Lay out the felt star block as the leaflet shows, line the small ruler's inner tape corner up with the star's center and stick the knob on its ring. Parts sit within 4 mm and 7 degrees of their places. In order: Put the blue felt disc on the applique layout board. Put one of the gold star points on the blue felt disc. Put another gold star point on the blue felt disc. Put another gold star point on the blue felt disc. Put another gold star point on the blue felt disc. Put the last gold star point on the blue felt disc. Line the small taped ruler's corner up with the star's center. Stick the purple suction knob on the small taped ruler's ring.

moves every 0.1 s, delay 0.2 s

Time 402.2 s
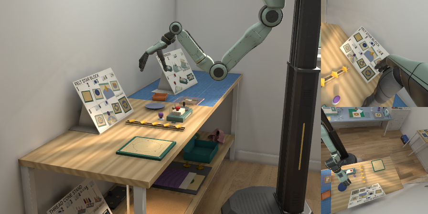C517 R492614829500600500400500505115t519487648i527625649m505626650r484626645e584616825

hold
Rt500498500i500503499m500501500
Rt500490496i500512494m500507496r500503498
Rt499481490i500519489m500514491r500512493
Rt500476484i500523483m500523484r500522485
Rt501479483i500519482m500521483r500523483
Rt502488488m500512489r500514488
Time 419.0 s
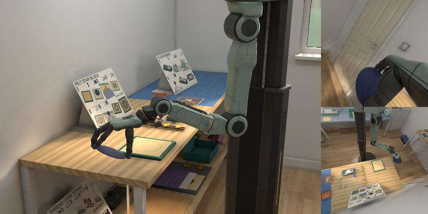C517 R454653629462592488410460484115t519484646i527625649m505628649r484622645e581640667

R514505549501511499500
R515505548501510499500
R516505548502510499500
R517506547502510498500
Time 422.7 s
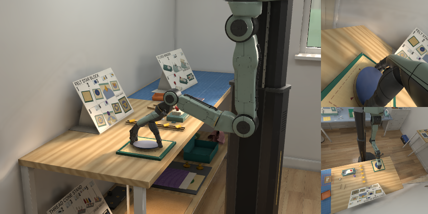C517 R484676701500600499407500536115t519484646i527627649m505628649r484622645e592640664

Rt500499499m500502499r500502500
Rt500496498i500503499m500504498r500504500
Rt500494496i500512494m500506496r500508497
Rt500496497i500508495m500504497r500510495
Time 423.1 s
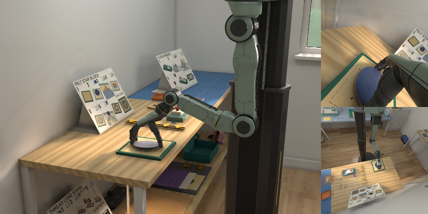C517 R484676701500600499407500536115t519482645i527627649m505630648r484625645e592640664

Rt500499499i500505497
R500499500i500505497
R500496500
R500492500
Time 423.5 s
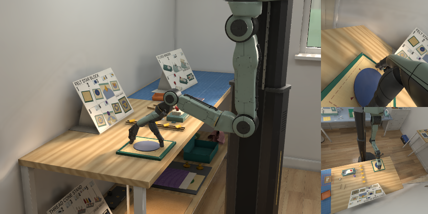C517 R484676701500600499407500536115t519478642i527631647m505634645r484635641e592640664

R500486500
R500482500
R500484500
R500489500
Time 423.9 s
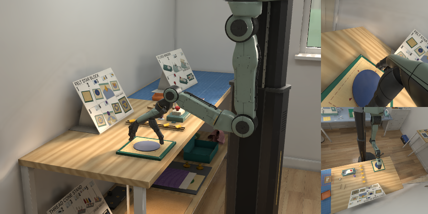C517 R484671701500600499407500536115t519479643i527632646m505634645r484635640e590640664

R500495500
hold
hold
hold
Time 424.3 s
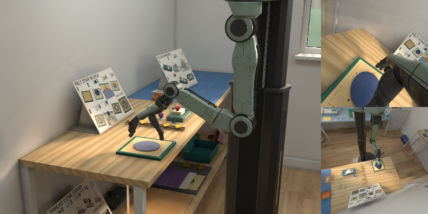C517 R484668701500600499407500536115t519479643i527632646m505634645r484635640e589640665

Rt500501501i499502498m500492501r500498501
Rt500503502i497498500m500461497r500474503
Rt500506504i494495501m501434476r500436490
Rt500508504i494496501m502434453r502421454
Rt500507503m503462456r503447442
Rt501503501r502480459
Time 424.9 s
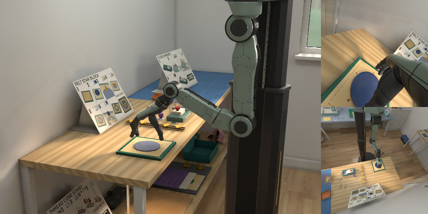C517 R484668701500600499407501536100t519482646i522624649m505578631r483585637e589640665

Rt500501500m501497492r501497485
Rm500498493r501499492
R500499500r500500494
R500495500e499496500
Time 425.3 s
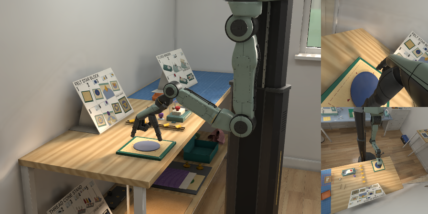C517 R484668701500600499407500536083t520487647i519625648m508553595r486548585e589640665

R500489500e500489500
R500482500e499482500
R500476500e498480501
R500475500e498480501
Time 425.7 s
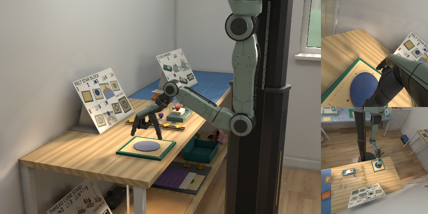C517 R484664701500600499407500536082t519487647i519625648m508552590r486548580e589636665

R500478500e499480500
R500480500e500480500
R500481500e500480500
R500481500e500480500
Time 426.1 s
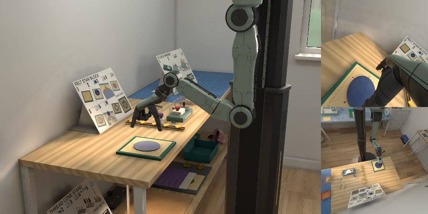C517 R484654701500600499407500536082t519487647i519625648m508552590r486548580e588627665

R500481500e500480500
R500481500e500480500
R500484500e502480499
R500491500e503484499
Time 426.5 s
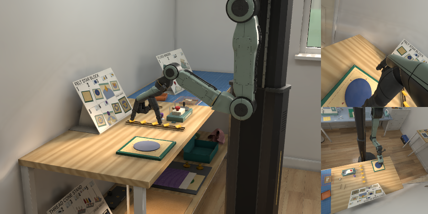C517 R484645701500600499407501536082t519487647i519625648m508552590r486548580e588618665

hold
hold
hold
hold
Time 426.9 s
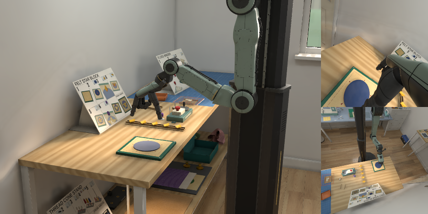C517 R484642701500600499407501536082t519487647i519625648m508552590r486548580e589614665

hold
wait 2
R499499504500501501500t500509502i500497501
R498500510501502503500t500512502i500494502
R497501519502502505500t500514501i500491501
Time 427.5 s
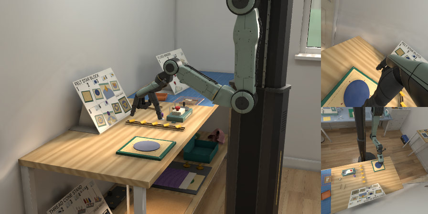C517 R484642701500600499407500536082t519487647i519625648m508552590r486548580e589614665

R496501528504503508500t500512500i500490501
R494502537506506511500t500510500i500490500
R492503543507507513500t500508499i500490500
R491504547507508512500t500509494i500490499
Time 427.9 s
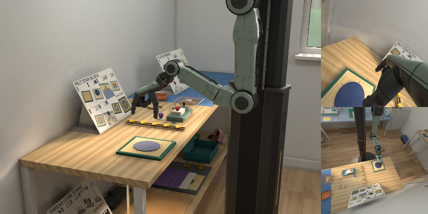C517 R482642711490599503409490540059t520505649i520613650m508552590r486548580e590614663

R491505548507509511500t501511486i500490494
R490506548507509510500t502510483i501490488
R490507549507508508500i502491484
R489508549505508506500t501504493i502492487
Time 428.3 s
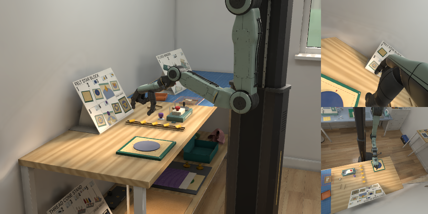C517 R478643729476596513416473548041t520516642i520600648m508552590r486548580e588614663

R489509548503509504500t501504497i501497492
R489510549502509502500i500496497
R488511548500508500500t500502500i500498501m500500499r500500499
R488513548497508498500t499497500i500499500m500501500r501500500
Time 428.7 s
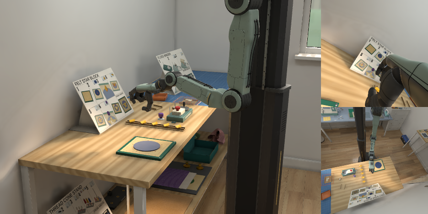C517 R472648754469593522427462557027t522525629i522589630m508552590r486548580e577614672

R488516548495508496500t500501500i500499500
R488519547493508495500
R489522544492508494500
R491524536491507494500m500499500r499500500
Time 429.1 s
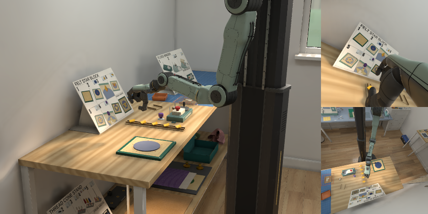C517 R468655775476595520433469567026t522525629i522587631m508553590r487548580e563610688

R493525529491506494500
R494524523491505494500
R494524517492504494500
R496523513493504495500
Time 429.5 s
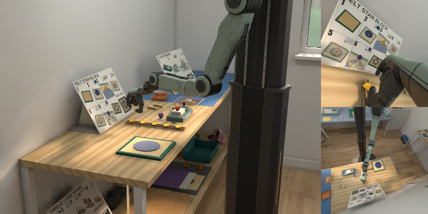C517 R464666790486599507438485577024t522526629i522587631m508552590r486548580e550602704

R498517508495503497500
R499510503498501498500
hold
R500500500500500500500
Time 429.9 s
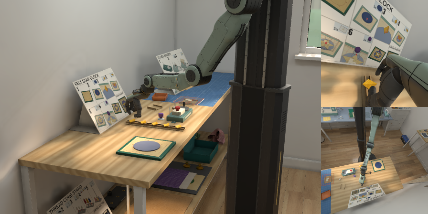C517 R463674795492600498441496580024t522526629i522587631m508552590r486548580e544596711

hold
R500500500
R500501500
R500504499
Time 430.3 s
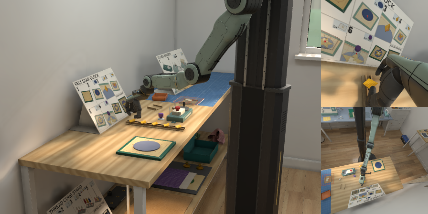C517 R463675795492600498441497580024t522526629i522587631m508552590r486548580e543595712

R499508499
R499512500500500499500
R499513500
R499509500
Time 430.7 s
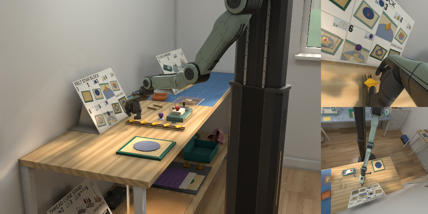C517 R463678795493600498441498580024t522526629i522587631m508552590r486548580e542593714

R500505499
R500502500
hold
hold
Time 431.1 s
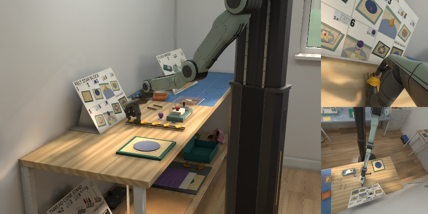C517 R463682795493600498441498580024t522526629i522586631m508552590r486548580e540592715

Rt500502500i500497500
Rt500506500i501494500
Rt500509500i501491500
Rt500510500i501490500
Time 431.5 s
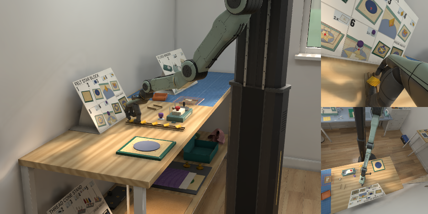C517 R462682795493600498441498580023t522526629i522586630m508552590r486548580e540592715

Rt500508500i501495500
Rt500496499i500499499
Rt500498499i500497498m500500497r500501497
Rt500498499m500499496r500500496
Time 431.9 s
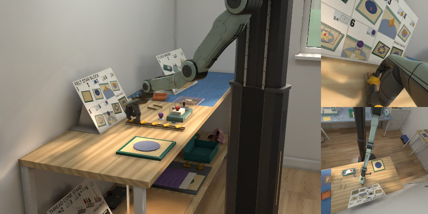C517 R463681795493600498441498580013t522533630i523579632m508552590r486548580e540592715

Rt500501500i500497499m500500496
Rm500500496r500500497
Ri500497500m500500496r500500497
Rr500501497
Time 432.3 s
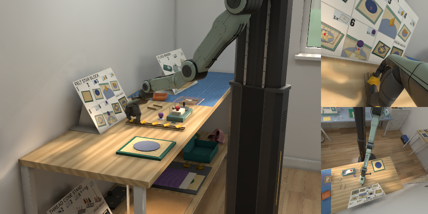C517 R463682795493600498441498580014t522532628i523578630m508552585r486548576e540592715

Rm500501497r500501497
R501500498501499500500
R501496496502498501500
R502490493503496502500
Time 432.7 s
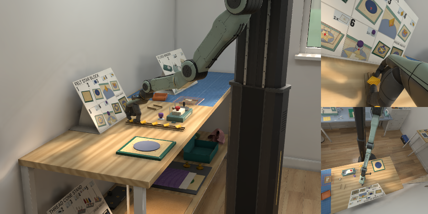C517 R463682795493600498441498580014t522532629i523578631m508552582r486549572e540592715

R503485487505493503500
R504484481507491504500
R505484475508488505500
R506483468510484505500
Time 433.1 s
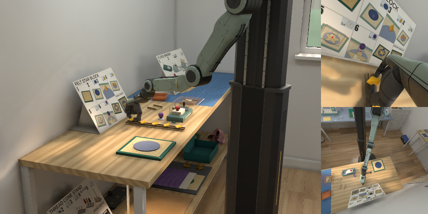C517 R463678792491600502436492576014t522532629i523578631m508553580r486549571e546598709

R508484462511482505500
R509487455511480505500
R509490451511478504500
R509493449510477503500
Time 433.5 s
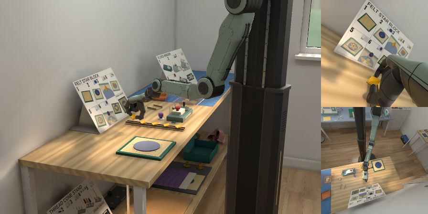C517 R466669776481597516420475554014t522532629i523577631m508553580r486549571e563610689

R509495449508477501500
R509498449505477498500
R508499450503477496500
R508501451500476494500
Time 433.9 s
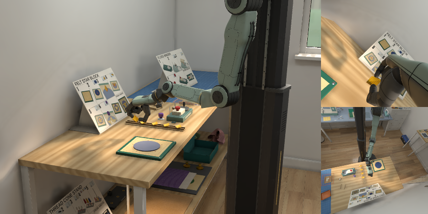C517 R470666754472593522407468520014t522532629i523577631m508553580r486549571e574614676

R508503451498476492500
R507505451496476491500
R506507452494476489500
R505511454493477487500
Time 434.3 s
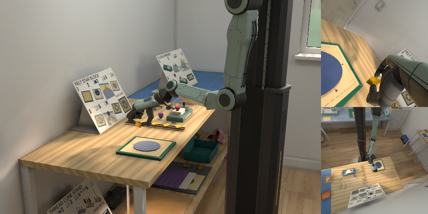C517 R474667732475596514404477485014t522532629i523577631m508553580r486549571e577614673

R505515458493478487500
R504518464493481488500
R502517473493485490500
R502514483495490492500
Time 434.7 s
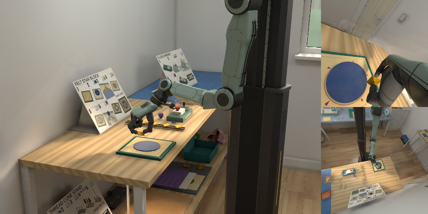C517 R477673711491600499411492455014t522532629i523577631m508553580r486549571e572613676

R501510492497495495500
R500505496498498498500
hold
hold
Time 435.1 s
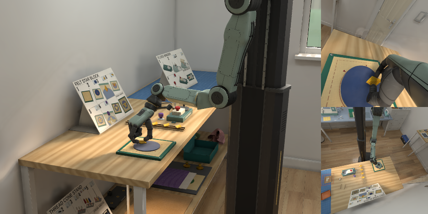C517 R478678705501600493417497444014t522532629i523577631m508553580r486549571e568613678

hold
R500501501i501496498r500501500
R500503501
R500504500
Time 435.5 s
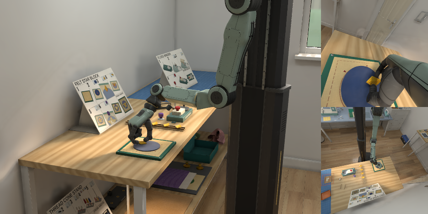C517 R478678705501600493417497444014t522532629i523577631m508553580r486550571e568613679

R500505500
R500504500
R500502500i500498499
R500501500i500499500
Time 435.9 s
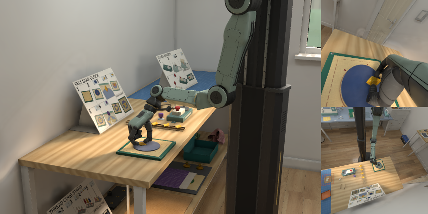C517 R478680705501600493417497444014t522531629i524577631m508553580r486550571e567612679

Rt500499500i500501500
hold
Rt500498500i500501500
Ri500502500
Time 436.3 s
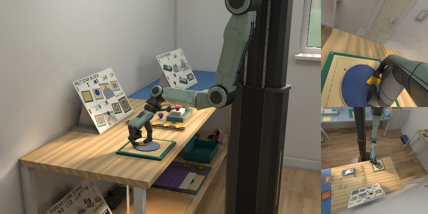C517 R478681705501600493417497444015t522531628i524578631m508553580r486550571e567612679

Rt500496501i500504500
Rt500495501i499505500
Rt500494501
Ri500501500
hold
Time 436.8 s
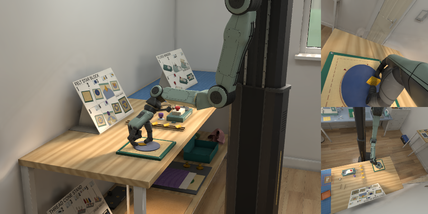C517 R478680705501600493417497444022t522527629i523583631m508553580r486550571e567612679

hold
R501496500500503501500t500496501i500504500m500500502r500499502
R502490501501506503500i499504499m500500505r500499505
R503482502502511505500t500500499i499503500m500500507r500499506
R504476503503517507500t500503499m500500506r500499505
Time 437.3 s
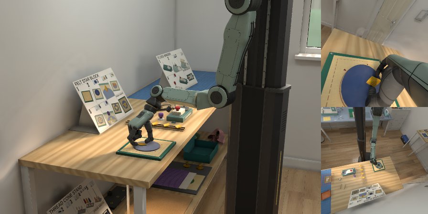C517 R478680705501600493416497446025t522524629i523584631m508553581r486550572e568613678

R506473504503522509500t500504499r500499503
R508473506502526510500m500500502
R510474509501528510500t500501500r500500501
R511475512501528509500
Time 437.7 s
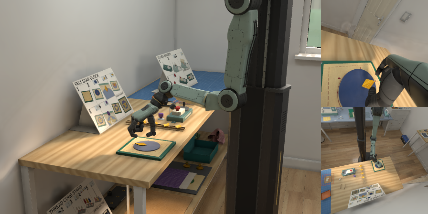C517 R479670706490599498406490467026t522525629i522587631m508553588r486548579e580614670

R512476514500528508500
R513478515500528508500
R514481516500526508500
R514484517499525507500
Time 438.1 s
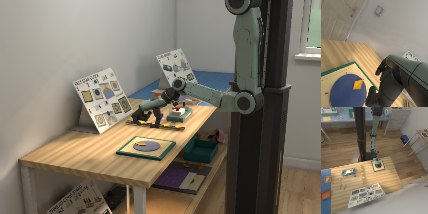C517 R484657713476597506404475514025t522526628i522587631m508553589r486548579e597613656

R514487518499524506500
R514489518499523505500
R513490517498522505500
R514492518498522504500
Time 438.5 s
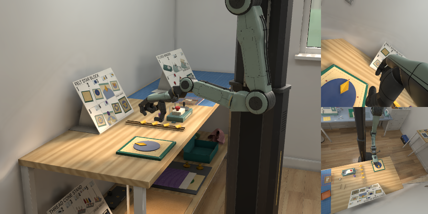C517 R490651720470594514419467549025t522526628i522587631m508553589r486548579e605611652

R515493519497523504500
R516494521497524504500
R517496524496526504500
R517497525495528504500
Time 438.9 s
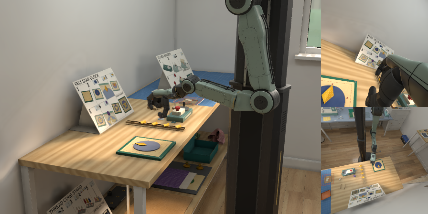C517 R497647729469593520443465574025t522526628i522587631m508553589r486548579e607610651

R518499525495528504500
R519501526495528504500
R519503527494529504500
R518505526494529503500
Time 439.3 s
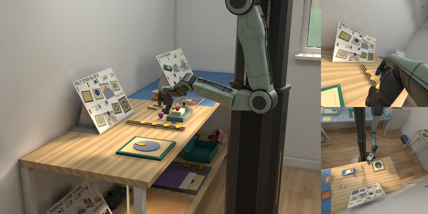C517 R505646740472593524480470593025t522526628i522587631m508553589r486548579e603611654

R518507526494529503500
R518510525493529503500
R517512525493529502500
R516514523493528502500
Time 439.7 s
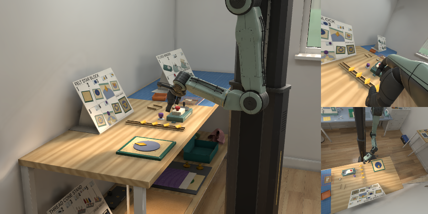C517 R513648751476594526524480595025t522526628i522587631m508553589r486548579e593613660

R515517522493528502500
R514520521493529501500
R512522519493529501500
R510524516493529500500
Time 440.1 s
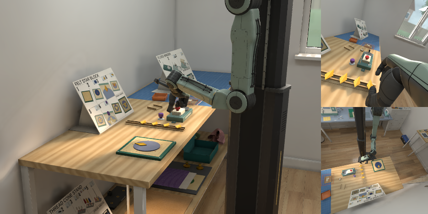C517 R521655761482595524562492578025t522526628i522587631m508553589r486548579e580614669

R508526513493529499500
R506526510494526498500
R504526508495522498500
R502522505496517498500
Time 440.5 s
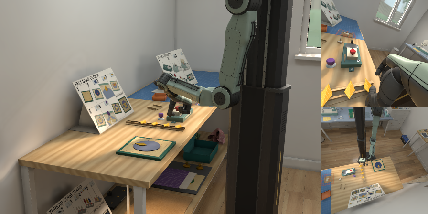C517 R525667767492598520590498544025t522526628i522587631m508553589r486548579e567612682

R501515502497511498500
R501509501498506499500
hold
hold
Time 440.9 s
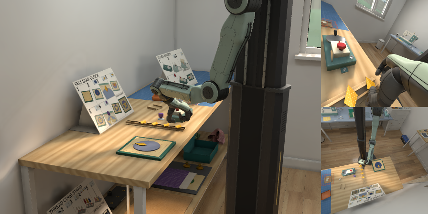C517 R527676769499599516597498523025t522526628i522587631m508553589r486548579e560609689

hold
hold
R499504500
R498508500
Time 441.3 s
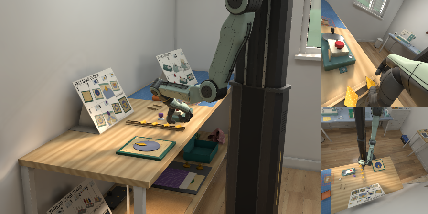C517 R527676769499599516597498522025t522526628i522587631m508553589r486548579e559609690

R498511500
R499512501
R500509501
R500505500
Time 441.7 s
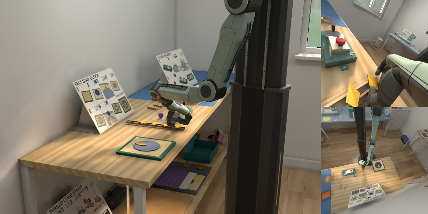C517 R526681769499599516597497522025t522526629i522587631m508553589r486548579e558609691

hold
hold
Rt500501501i500498500
Rt500505500i501495500
Rt500508500i501491500
